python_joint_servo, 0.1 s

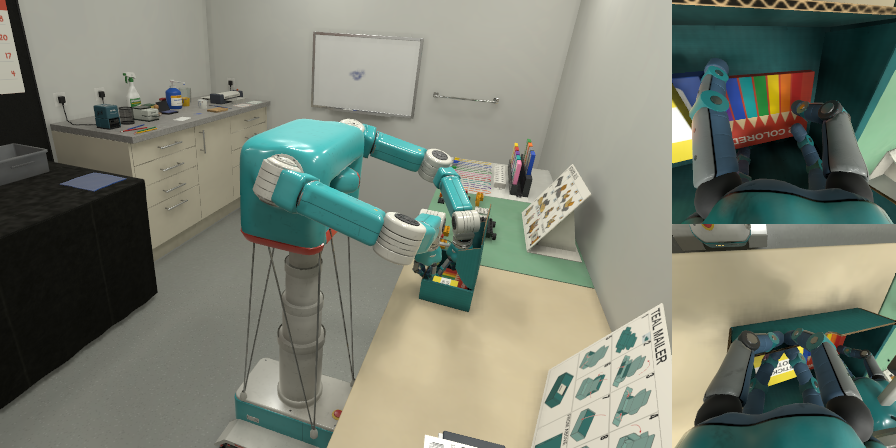R joints 77 24 -85 96 77 -58 46, 394 44 844, 1 34 -94, 75 62 24, 2, tips 0 -9 122, 9 0 123, 0 7 123, -7 0 122. L joints 74 28 -85 79 72 -88 18, 486 156 810, 2 29 -96, -66 73 20, 82, tips 0 20 123, 76 0 122, 0 -76 122, -21 0 123. Torso joints 449. Base. Camera 474 -1134 1511, -28 87 -41, 94 33 5
right.servo_j([1.344, 0.425, -1.475, 1.669, 1.344, -1.008, 0.807])
right.gripper.move(0.002)
right.move_thumb(0.000, -0.009, 0.122)
right.move_index(0.009, 0.000, 0.123)
right.move_middle(0.000, 0.007, 0.123)
right.move_ring(-0.007, 0.000, 0.122)
left.servo_j([1.294, 0.496, -1.475, 1.376, 1.260, -1.531, 0.321])
left.gripper.move(0.082)
left.move_thumb(0.000, 0.020, 0.123)
left.move_index(0.076, 0.000, 0.122)
left.move_middle(0.000, -0.076, 0.122)
left.move_ring(-0.021, 0.000, 0.123)
torso.move(0.449)
base.move(0.000, 0.000, 0.000)

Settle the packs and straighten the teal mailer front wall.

right.gripper.move(0.000)
right.move_thumb(0.000, -0.001, 0.118)
right.move_index(-0.006, 0.003, 0.114)
right.move_middle(0.000, -0.010, 0.112)
right.move_ring(0.008, 0.003, 0.113)
left.servo_j([1.299, 0.504, -1.470, 1.389, 1.264, -1.539, 0.325])
left.gripper.move(0.083)
left.move_thumb(0.000, 0.020, 0.124)
left.move_middle(0.000, -0.075, 0.122)
